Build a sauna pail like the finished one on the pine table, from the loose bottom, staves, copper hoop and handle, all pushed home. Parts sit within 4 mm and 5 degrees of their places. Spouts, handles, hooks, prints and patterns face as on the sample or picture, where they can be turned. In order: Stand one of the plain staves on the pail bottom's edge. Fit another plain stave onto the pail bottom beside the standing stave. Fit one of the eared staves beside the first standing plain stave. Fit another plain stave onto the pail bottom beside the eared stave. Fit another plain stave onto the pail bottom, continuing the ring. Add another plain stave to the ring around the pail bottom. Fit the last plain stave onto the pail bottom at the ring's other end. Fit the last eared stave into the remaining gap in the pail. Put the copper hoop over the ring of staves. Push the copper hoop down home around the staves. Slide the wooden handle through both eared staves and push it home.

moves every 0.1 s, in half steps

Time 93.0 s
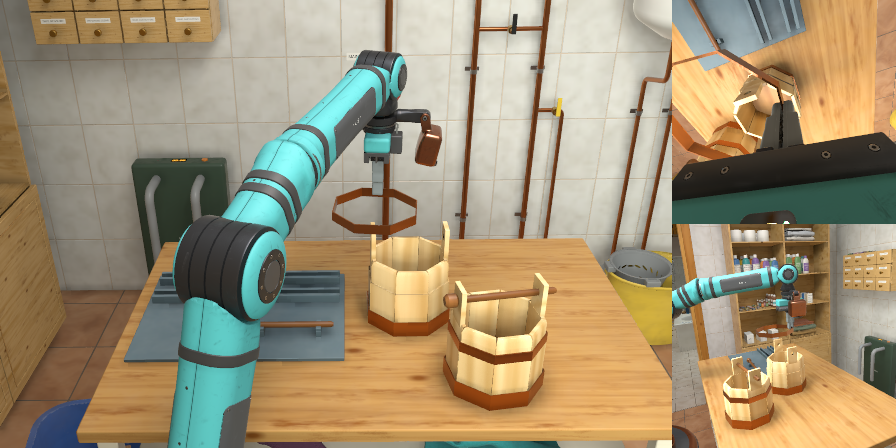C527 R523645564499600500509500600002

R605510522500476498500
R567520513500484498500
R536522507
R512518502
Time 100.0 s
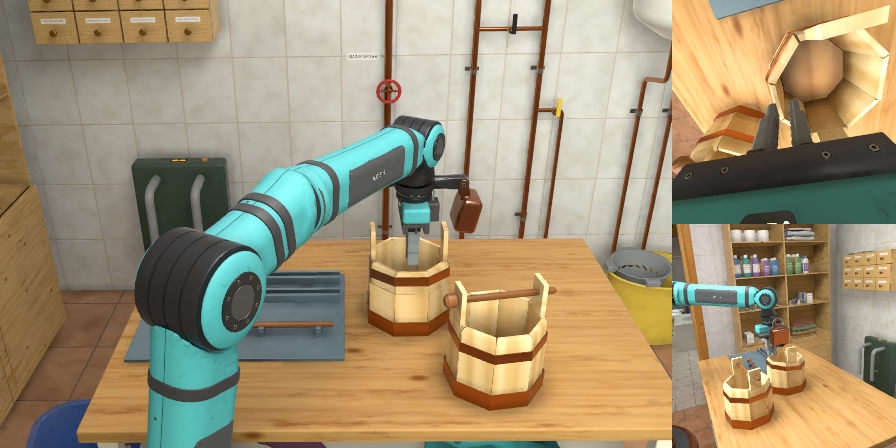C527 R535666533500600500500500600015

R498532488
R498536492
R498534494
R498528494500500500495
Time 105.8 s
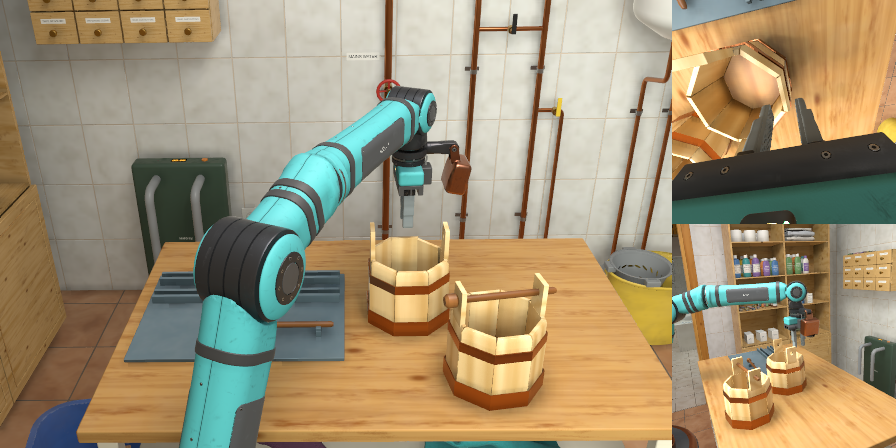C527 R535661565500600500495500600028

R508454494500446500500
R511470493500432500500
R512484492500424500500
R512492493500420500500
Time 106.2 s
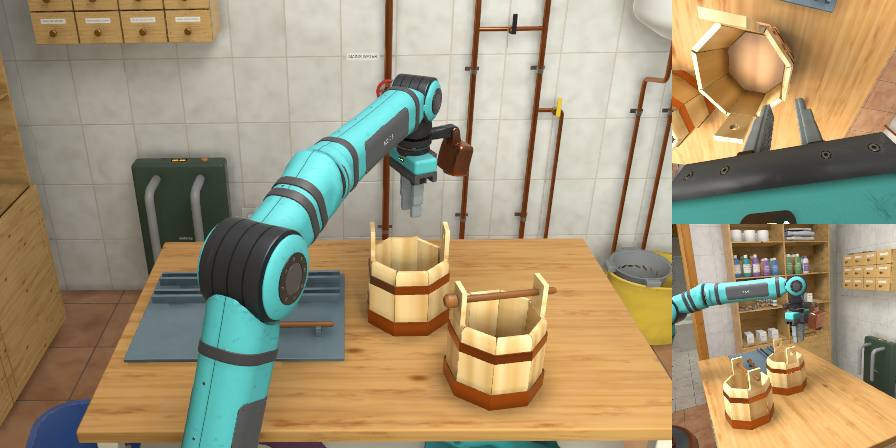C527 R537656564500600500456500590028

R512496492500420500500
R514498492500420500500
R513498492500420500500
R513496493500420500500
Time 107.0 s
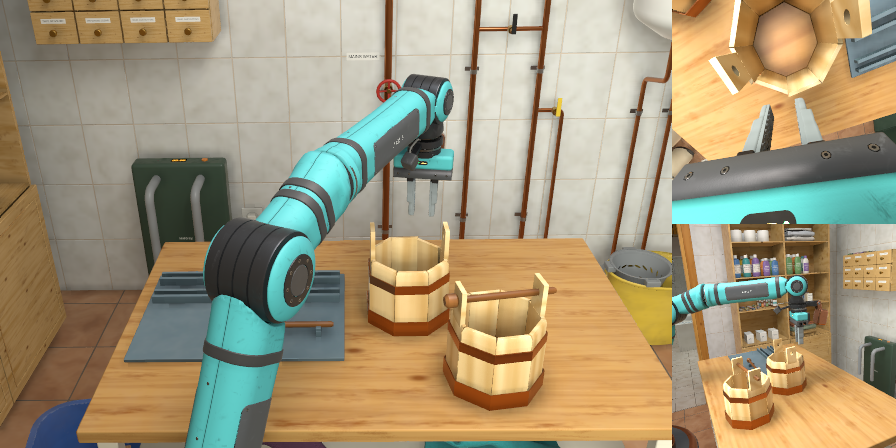C527 R542656562500600500401500514028

R513498491502418500500
R513496491502420500500
R512498491500420500500
R512502492500420500500
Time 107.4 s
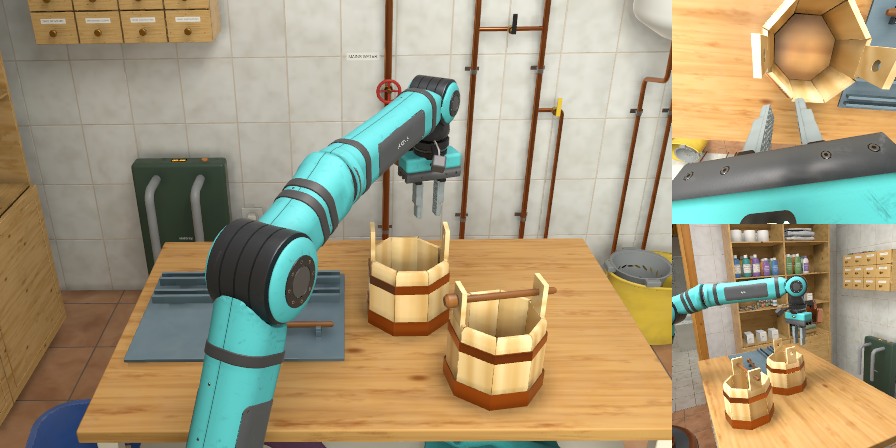C527 R545656561500600500406500465028

R511514493500424500500
R511528494500432500500
R508548495500450500500
R505566496500468500500
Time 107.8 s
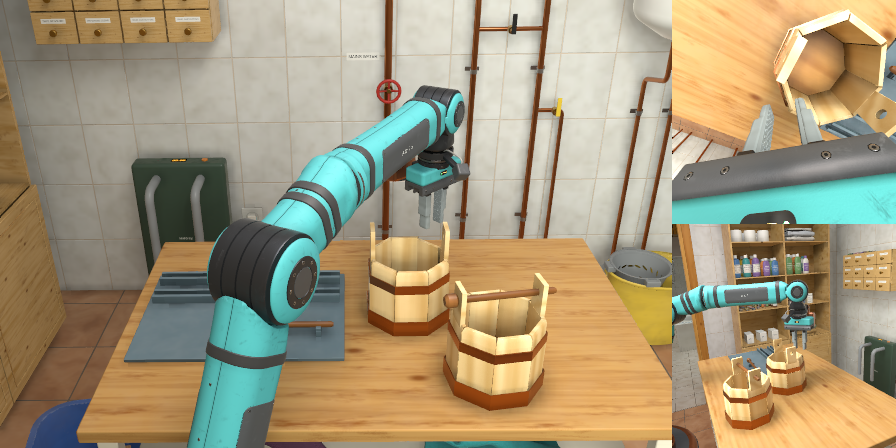C527 R547663560500600500426500433028

R500570497500484500500
R498566496
R497550497
R499536499
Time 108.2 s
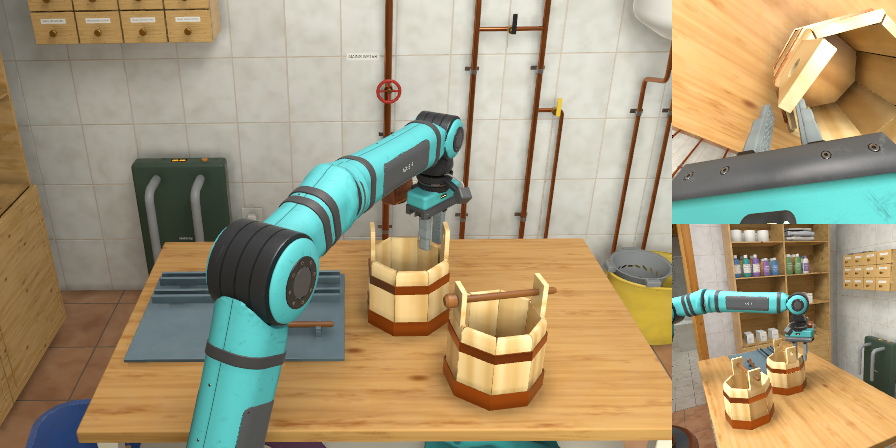C527 R547673560500600500429500429028

R499518499
R499508499500500500472
hold
hold
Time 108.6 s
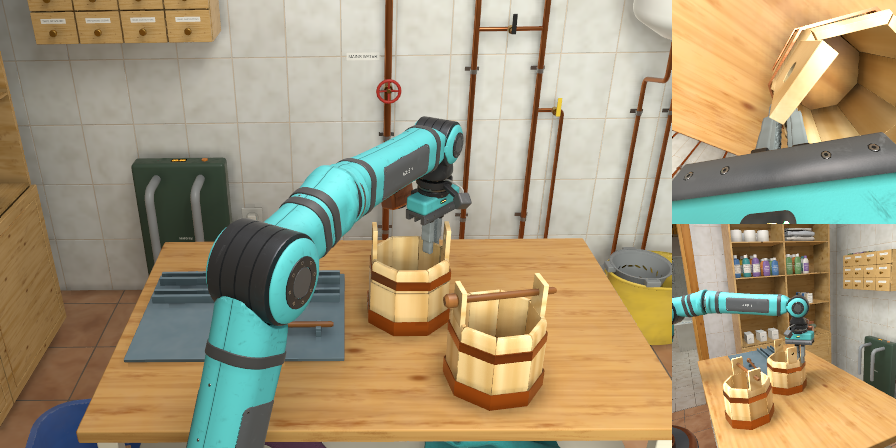C527 R547676560500600500429500429008

hold
R499498499
R499506499
R499516499
R499528499
R499540499
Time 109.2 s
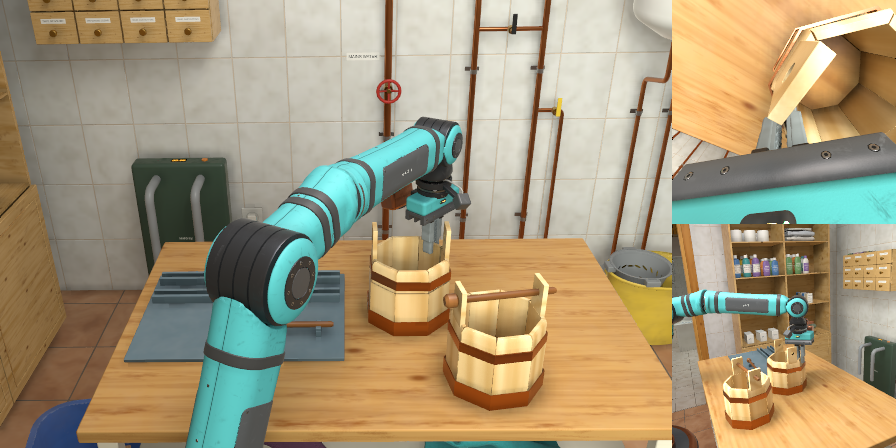C527 R547676560501600501429501429008

R499548499
R499554499
R499548499
hold
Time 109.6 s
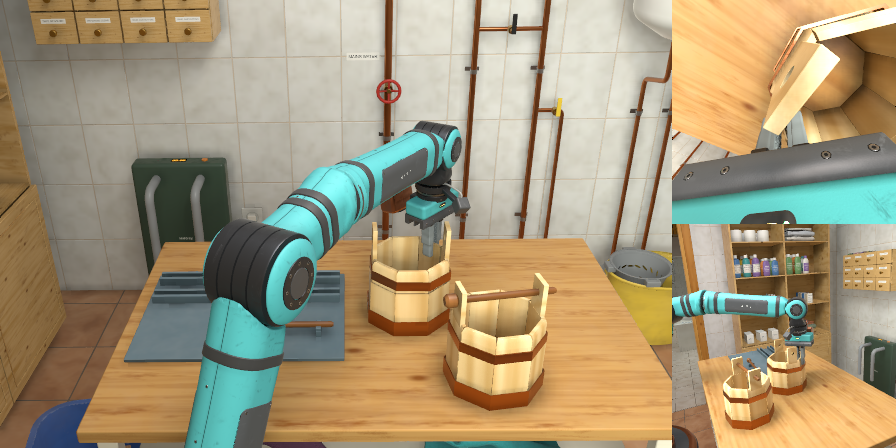C527 R547678560501600502429503429008

R499538499
R497532497
R497526497
R497522497497500503520
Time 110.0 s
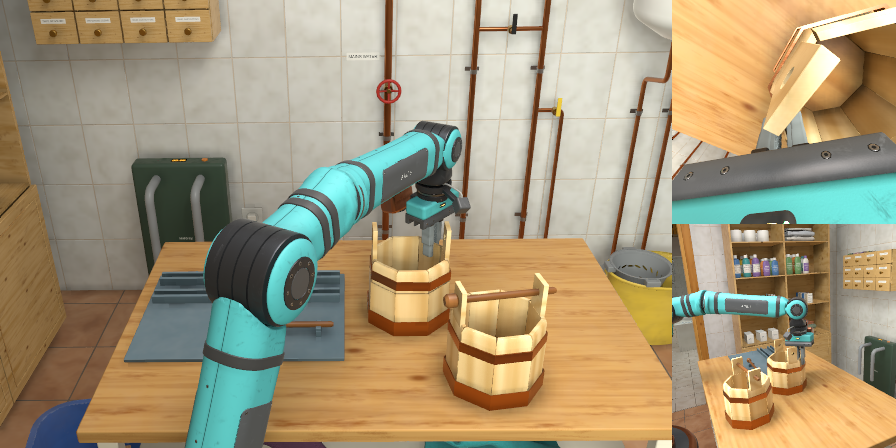C527 R547678560501600502429502429008

hold
R499520499
hold
hold
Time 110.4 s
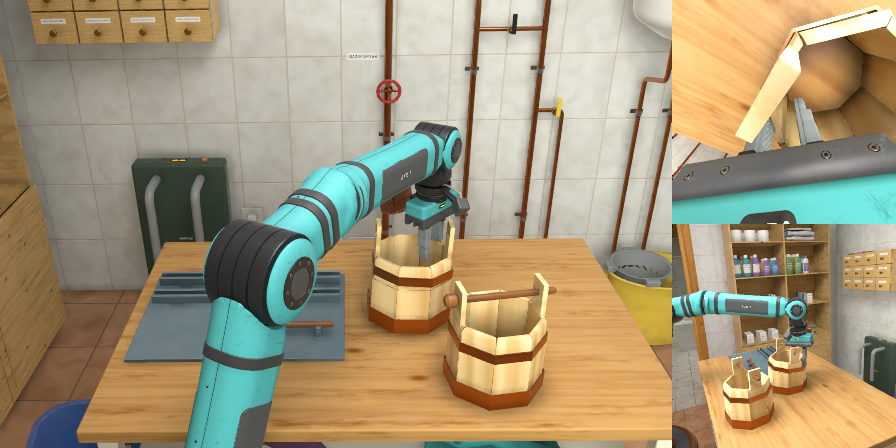C527 R547678560500600501429501429027

R500518500499500501500
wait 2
R501502501
R501484501
R501458501
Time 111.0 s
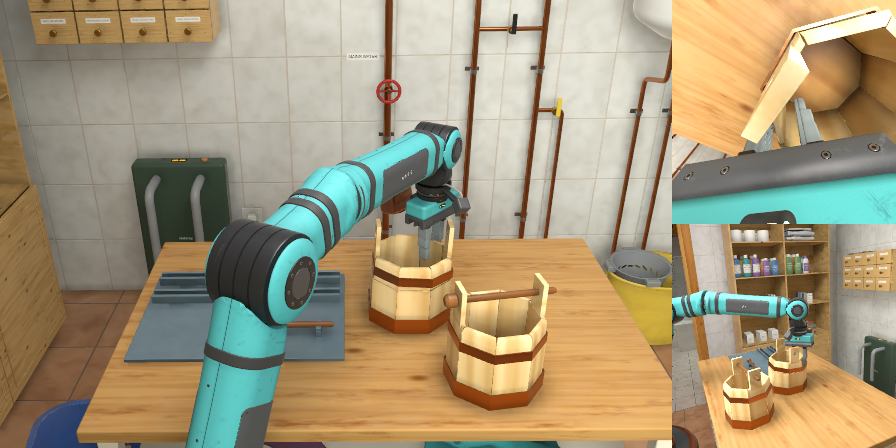C527 R547678560500600500429500429028

R499434499
R496426496
R496440496
R497464497
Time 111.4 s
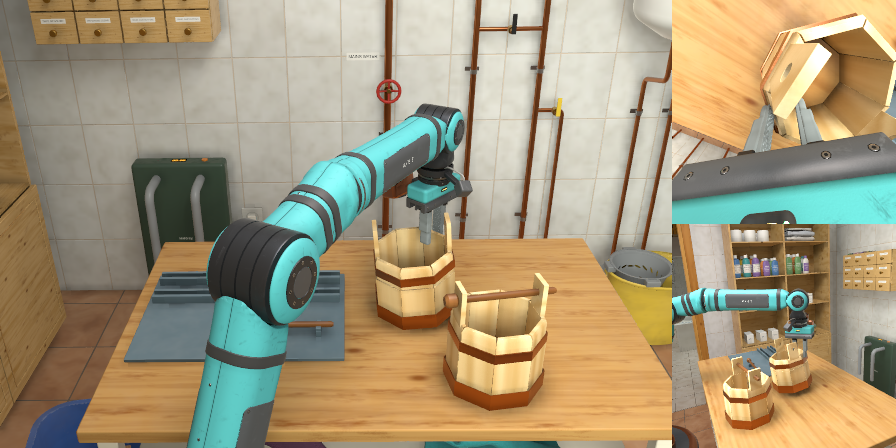C527 R547669560500600500429500429028

R499480499
hold
hold
hold
R503498503
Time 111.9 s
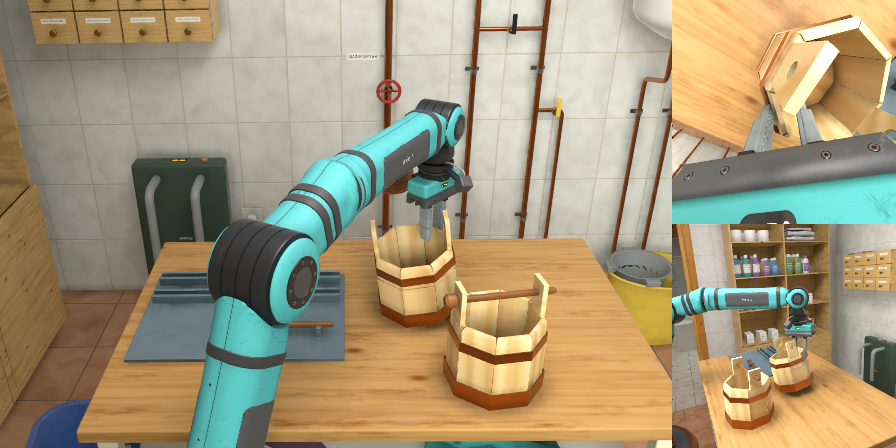C527 R547667560500600500429500429028

R509504508
R513510513
R514514514
R514514514
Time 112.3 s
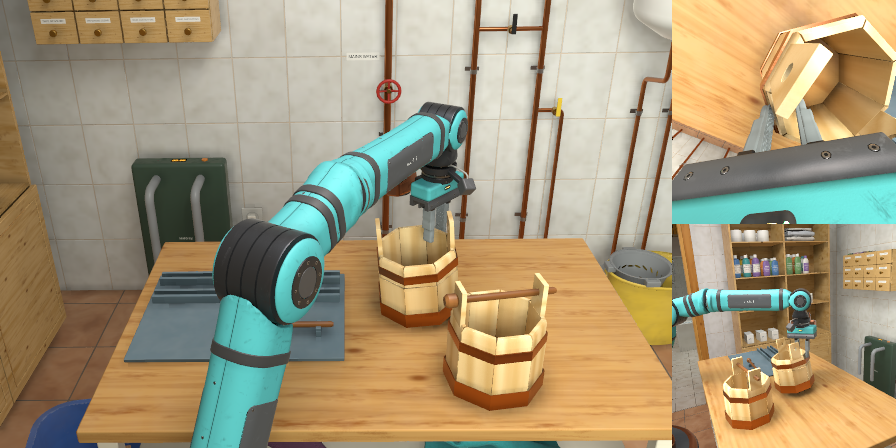C527 R549670562499600500429500429028

R514514514
R514512514
R516510516
R514500514
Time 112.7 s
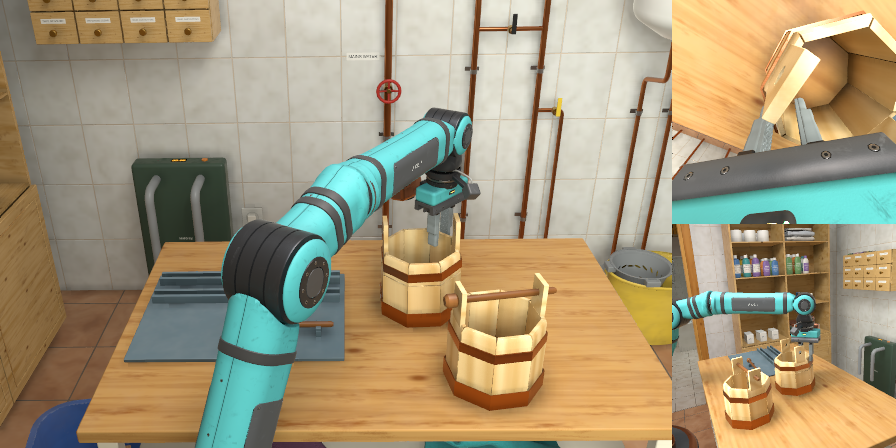C527 R551673565499600500429499429028

R513492513
R507488507
hold
hold
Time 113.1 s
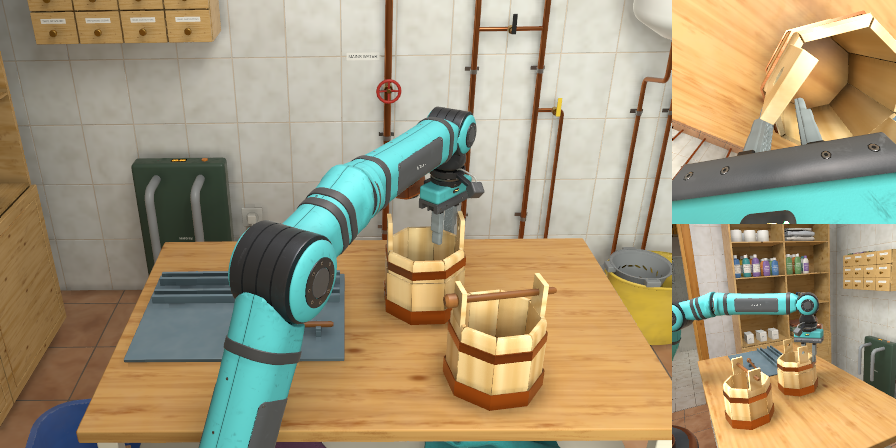C527 R554673567499600500429499429028

hold
R500494500504500496500
R501496501508500491500
R501498504514500486500
R500498503516500484500
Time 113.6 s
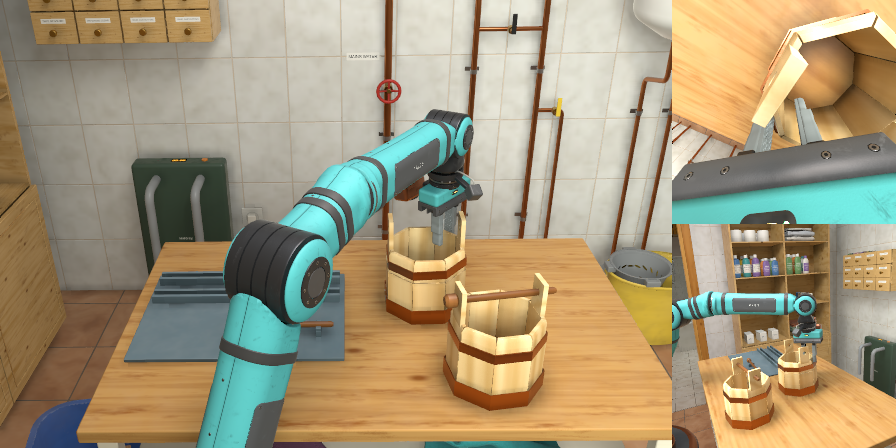C527 R554674567504600505429506430028

R501498501517500483500
R501496501517500483500
R501496501517500483500
R501496501517500483500
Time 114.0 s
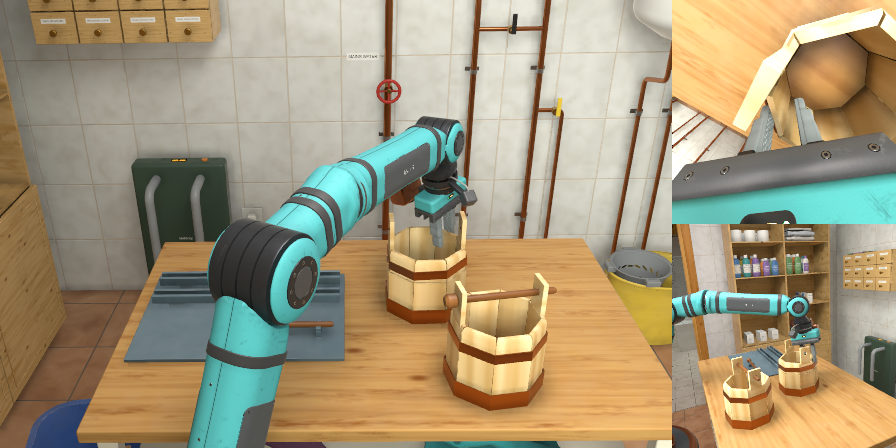C527 R555675568512598513430517430028

R500496500516500484500
R500496500514500486500
R500490500510500490500
R500488500
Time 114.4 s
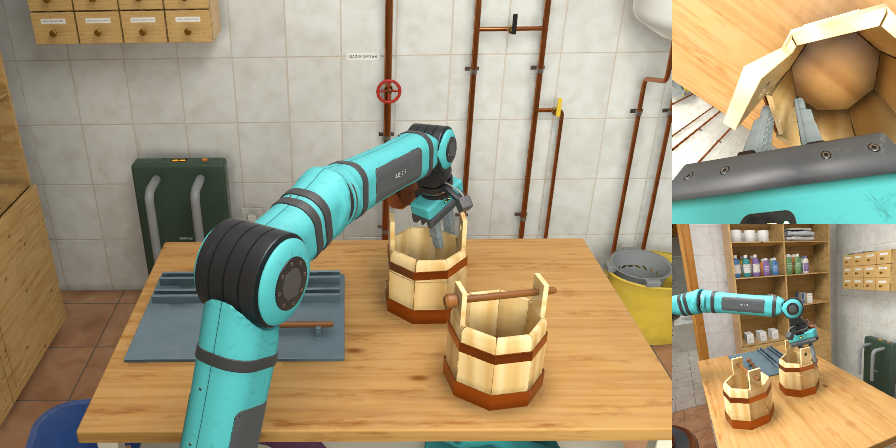C527 R555675568520596520432528432027

R500484500
R500482500
hold
hold
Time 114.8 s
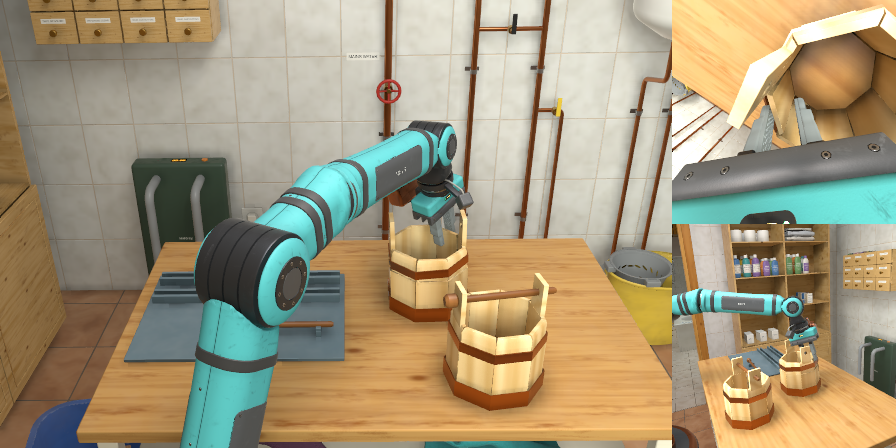C527 R555674569520596520432529432028

R499492499
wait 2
R503496503506500494493
R507500507510500490500
R509502508513500484500
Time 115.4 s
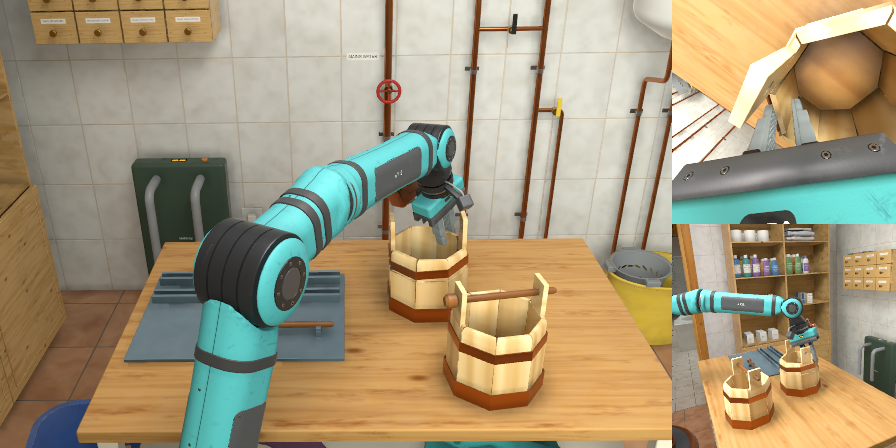C527 R556674570523594523433533433021

R507502507516500482500
R504504504517500483500
R503504503516500484500
R500502500514500486500
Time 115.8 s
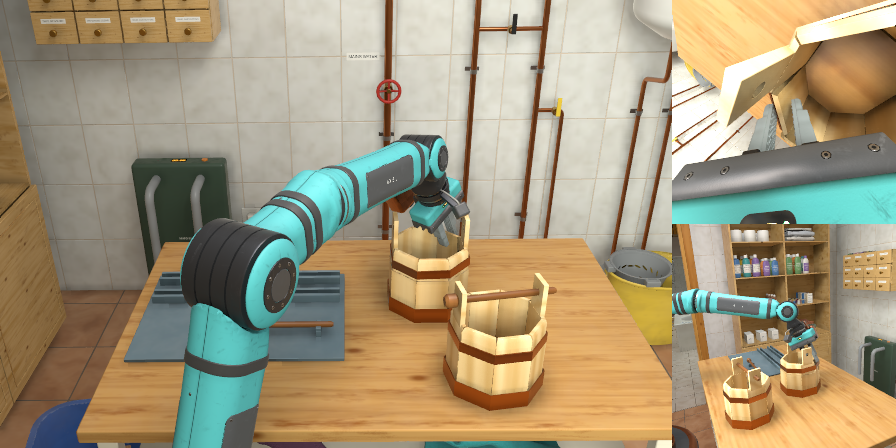C527 R558675571532589532437545437020

R497500500511498489500
R496498499508500492500
R499498499503500497500
R499496499496500504500
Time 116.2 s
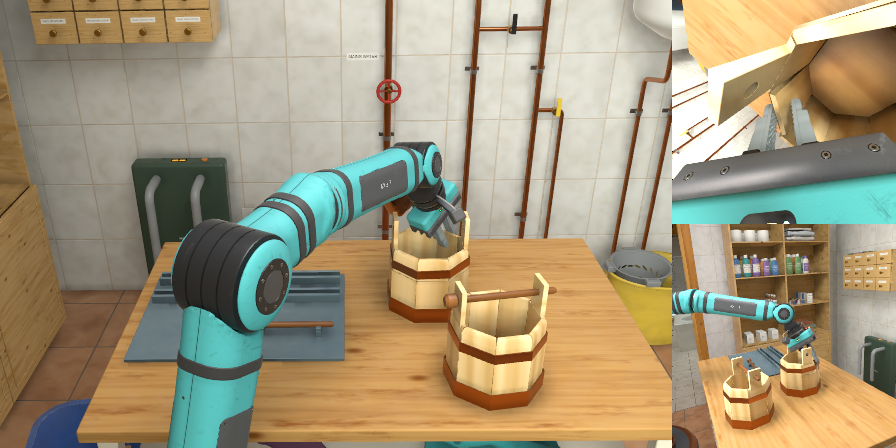C527 R557675571536586535439550439020

R500494497490500510500
R499494499483500517500
R497494497479500521500
R496492499477500523500
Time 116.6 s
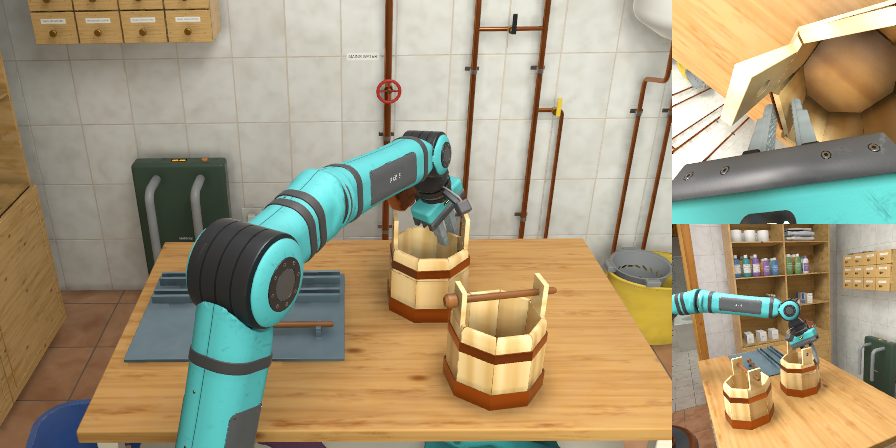C527 R557675570527593526435537434020

R497490497477500523500
R497490497476500524500
R497488497476500524500
R497486497476500524500
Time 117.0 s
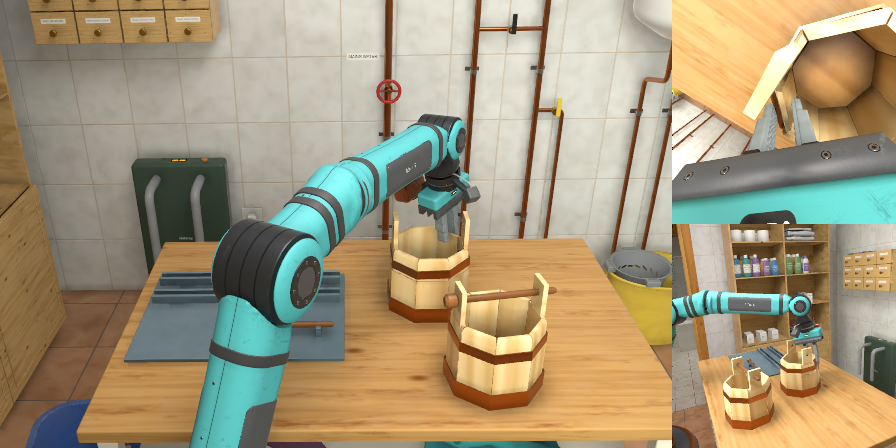C527 R557673570513598513431518430020

R499484499477500523500
R500482497480500520500
R499486499486500517500
R497490497490500510500
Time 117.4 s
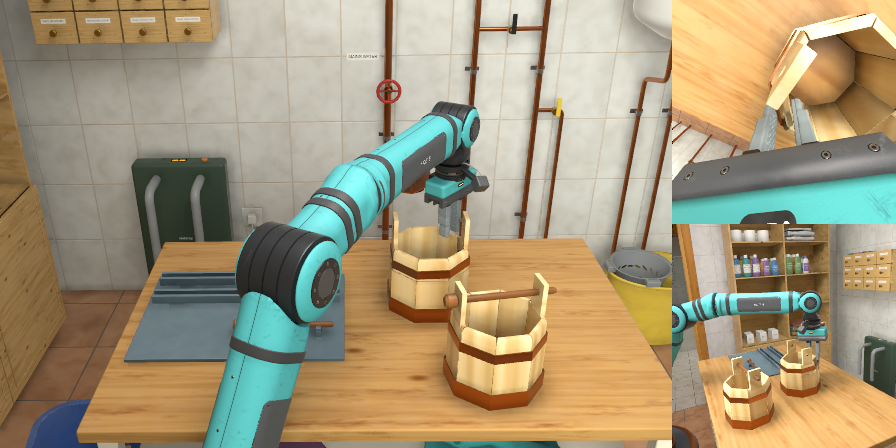C527 R557671570501600502430502429020

hold
hold
hold
R501500501500502500510
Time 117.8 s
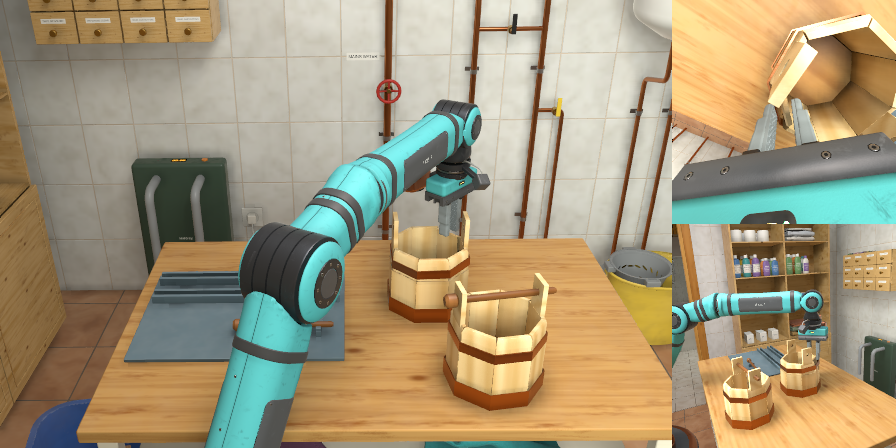C527 R557671570500600500429501429020

R506506503
R506516503
R503524500
R497524497
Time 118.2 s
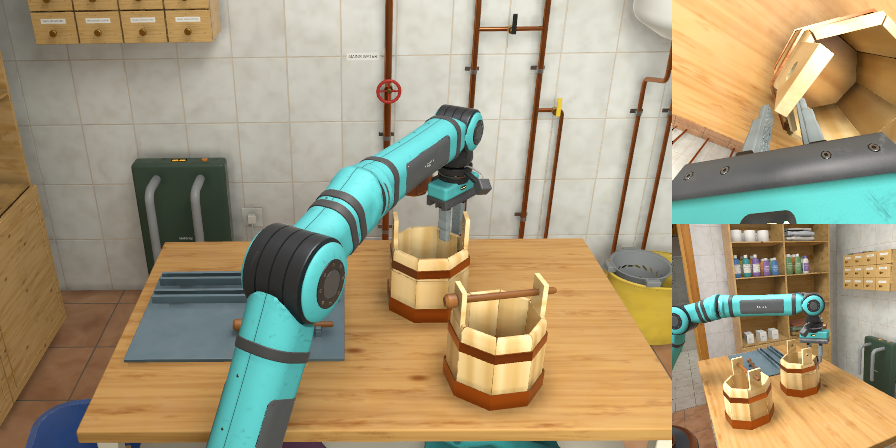C527 R558674571500600500429500430030

R497520497500500500500
R497510497
R499504499
hold
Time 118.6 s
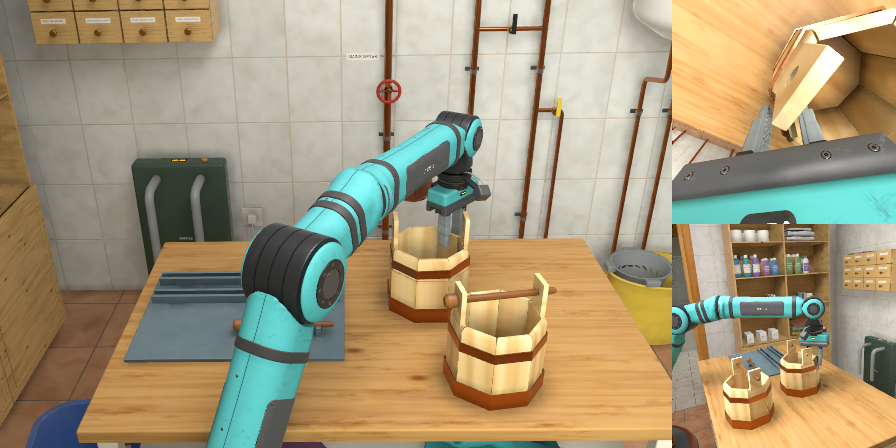C527 R558677571500600500429500430030

R499496499500500500469
hold
hold
R496498499
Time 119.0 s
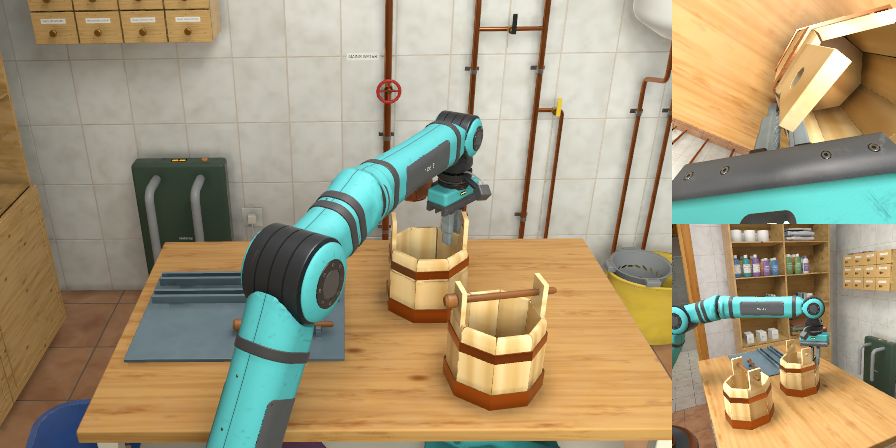C527 R558677571500600500429501430011

hold
hold
hold
hold
R497498497
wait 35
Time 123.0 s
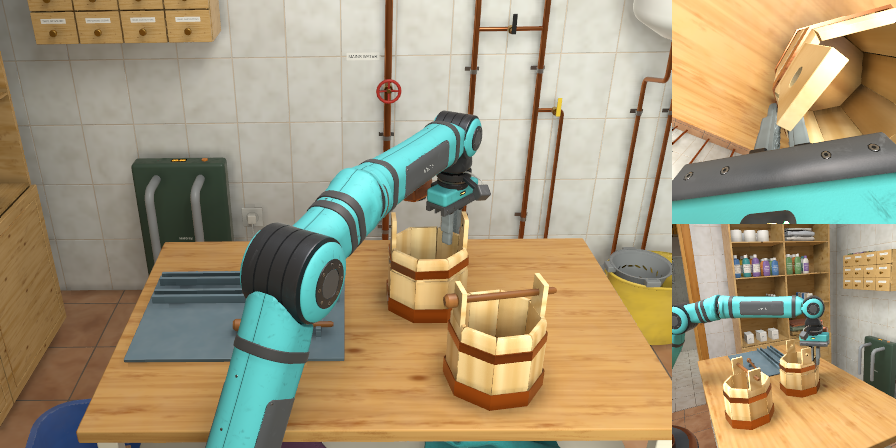C527 R558677571501600500429501430011

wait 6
R497500497
R497506497
R499514499
R499522499
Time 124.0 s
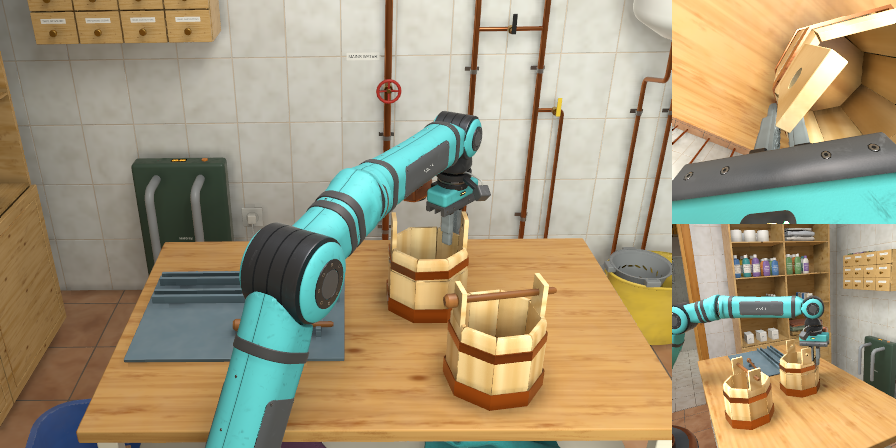C527 R558677571501600501429501430011

R499528501
R499530501
R499528501
R499522501
R499514499
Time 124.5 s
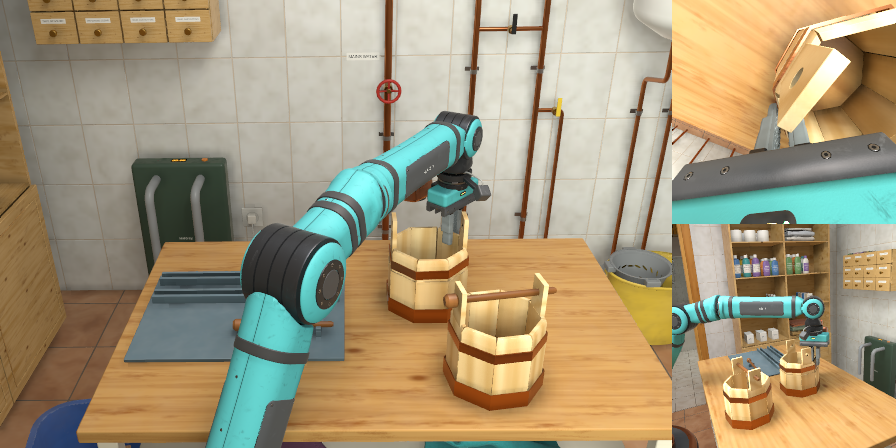C527 R558677571501600501429501430011

R499508499
R499502499
R499500499
hold
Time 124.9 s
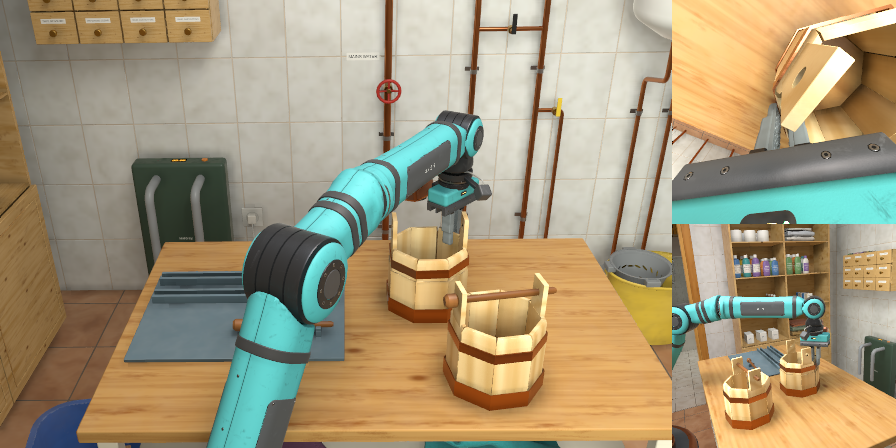C527 R559677571500600500429500430011

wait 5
R496498499
R496496499500500500510
hold
hold
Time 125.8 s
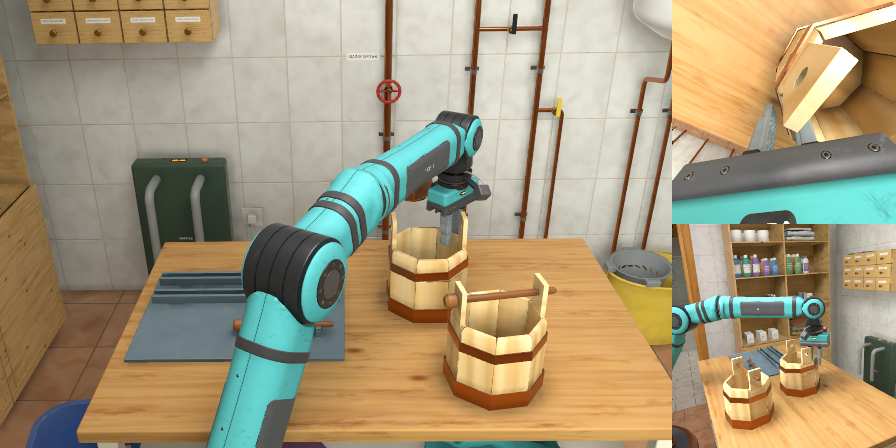C527 R558677571500600500429500430021

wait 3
R499496499
R499486499
R499478499
R497472497
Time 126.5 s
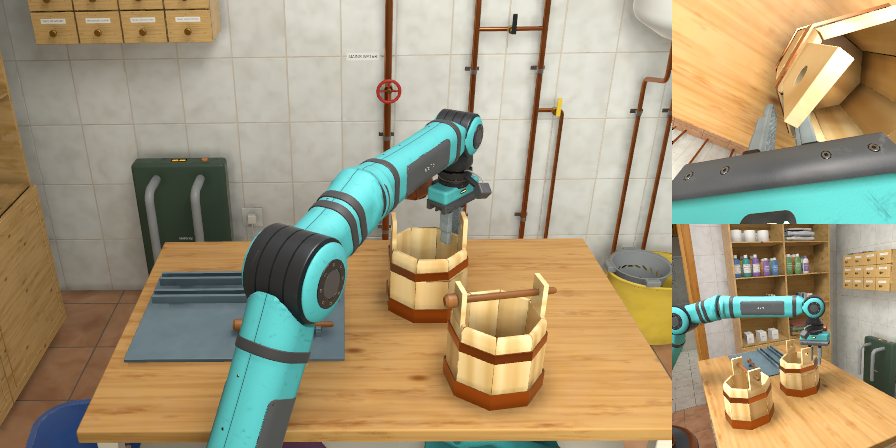C527 R558675571500600500429500430021

R497472497
R499480499
hold
hold
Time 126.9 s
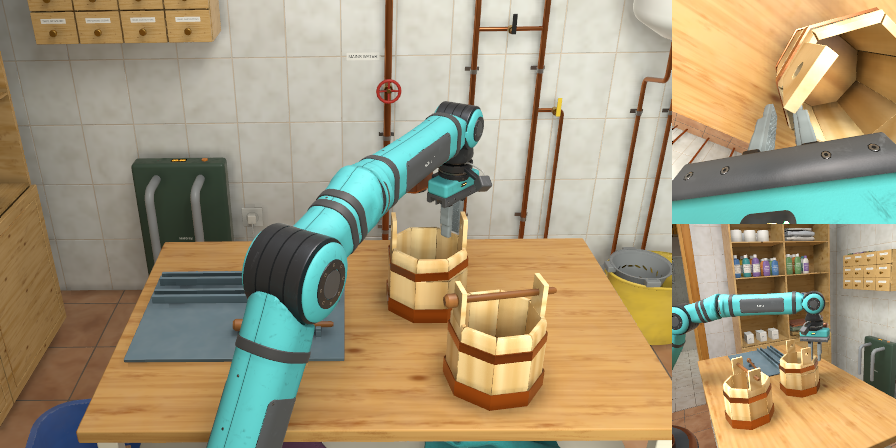C527 R558672571500600500429500430021

hold
hold
R493496496
R490496493500498500500
R490496493
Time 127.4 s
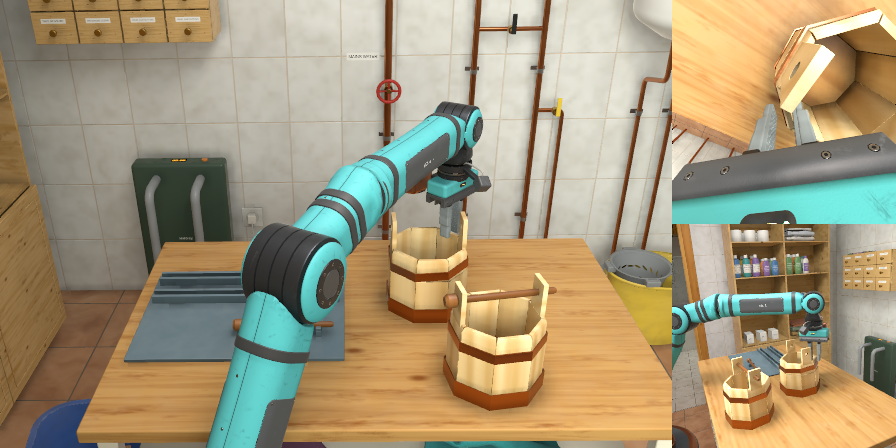C527 R558672571500600500429500429021

hold
hold
R496498499500500500489
hold
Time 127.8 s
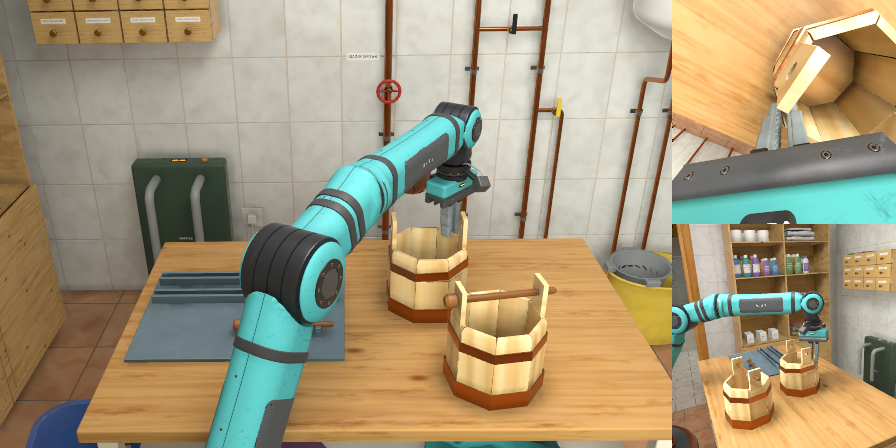C527 R557672571500600500429500429009

R497496497
hold
R499498499
R499504499
R499510499
R499518499
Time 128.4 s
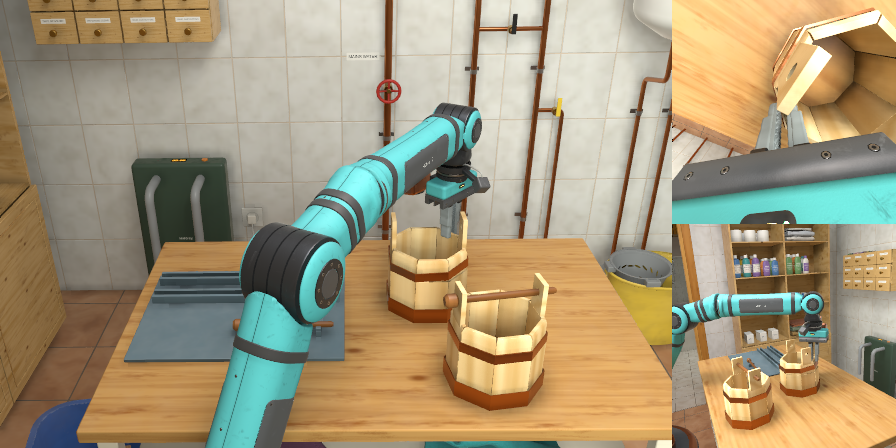C527 R557673571500600500429500429009

R499522499
R500526500
R499532501
R499540501
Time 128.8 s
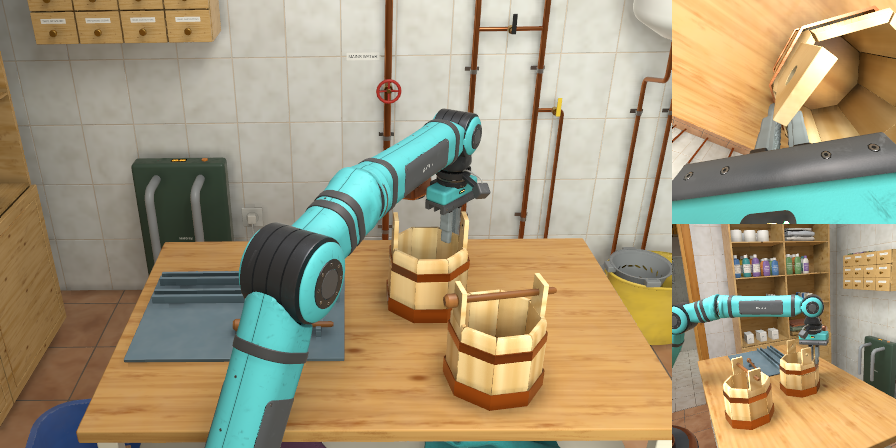C527 R558677571500600501429501429009

R497534500
R497528497
hold
hold
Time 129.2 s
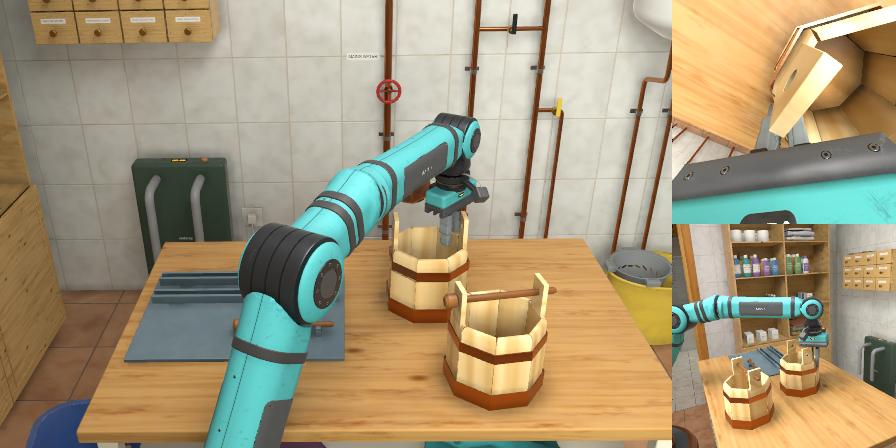C527 R557678571501600502430502429010

R499516499
R500504497497500503510
R499488496
R499470499
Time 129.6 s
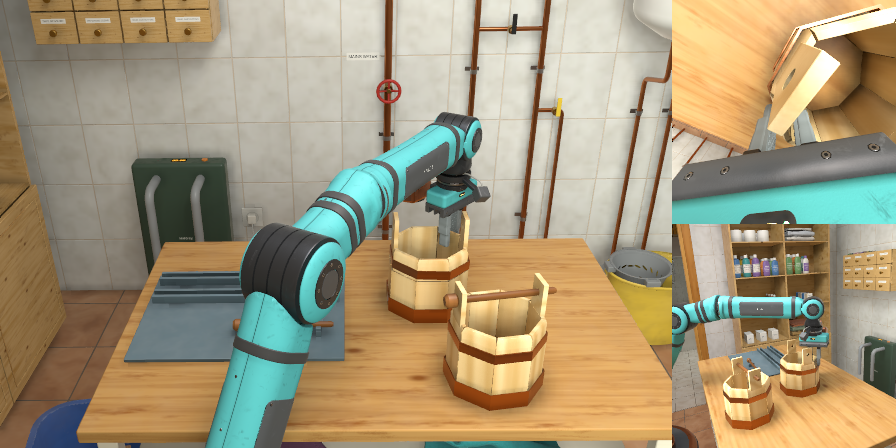C527 R558677571500600501430500429020

R497460497
R496458496
R496472496
R499486499
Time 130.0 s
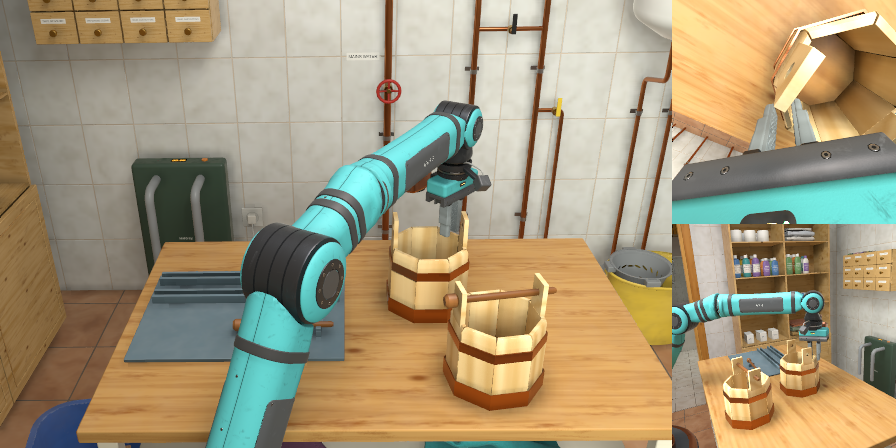C527 R558672571500600501430500429020

hold
hold
hold
R497480497
R497460497500502500500
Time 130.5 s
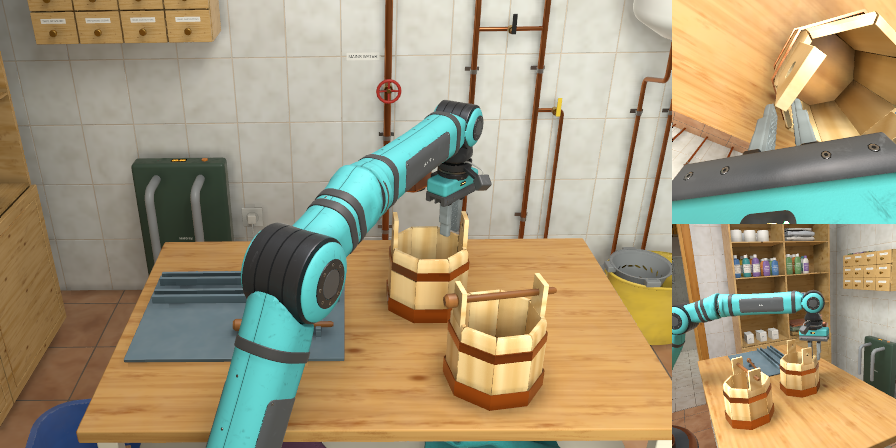C527 R558671571499600500430500429020

R494428497501506501500
R492406497504512504540
R482404496511528508540
R473420494520546514535
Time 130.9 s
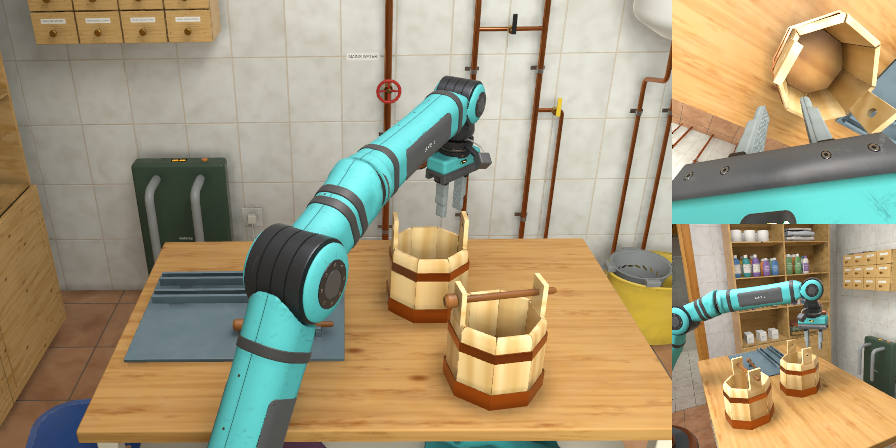C527 R557659571498600502426500432041

R464448495528562517500
R462470494534570518500
R463486496537574515500
R463492494541576512500
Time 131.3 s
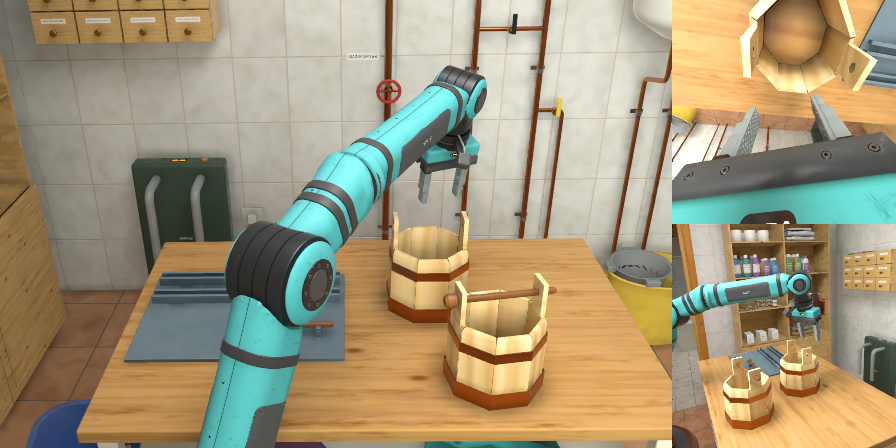C527 R551651570493597523405500469065

R466494495542576506500
R467494493543576501500
R470494493543576496500
R472494491542576491500
